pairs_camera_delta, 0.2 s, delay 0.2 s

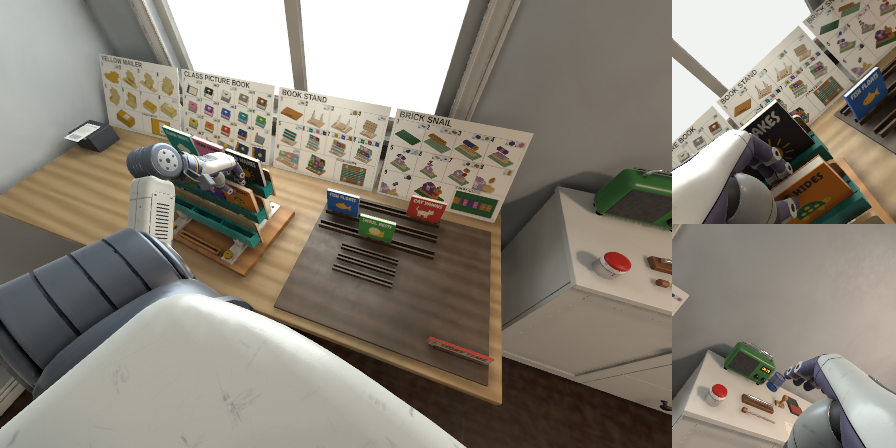R 594 191 325, 32 18 93, 50 -86 0, 96, tips 15 -12 123, 21 106 124, 4 106 125, -13 107 122, -28 104 102. L -272 -99 738, 9 49 87, -49 78 -39, 7, tips 15 -35 124, 23 -57 125, 6 -56 125, -11 -43 56, -22 -42 51. Base. Head 37 52. Camera 753, 0 -61 -79

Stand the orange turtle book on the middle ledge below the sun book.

R: position x=+0 y=+0 z=+0 rotation rx=-0.1 ry=+0.0 rz=-0.1 thumb thumb_x=+0 thumb_y=+0 thumb_z=+0 index index_x=+0 index_y=+0 index_z=+0 middle middle_x=+0 middle_y=+0 middle_z=+0 ring ring_x=+0 ring_y=+0 ring_z=+0 little little_x=+0 little_y=+0 little_z=+0 | L: position x=-1 y=+1 z=+0 grip=-1 thumb thumb_x=+0 thumb_y=+1 thumb_z=+0 index index_x=+0 index_y=+0 index_z=+0 middle middle_x=+0 middle_y=-1 middle_z=+0 ring ring_x=+0 ring_y=+0 ring_z=+0 little little_x=+0 little_y=+0 little_z=+0 | base forward=+0 left=+0 turn_left=+0.0
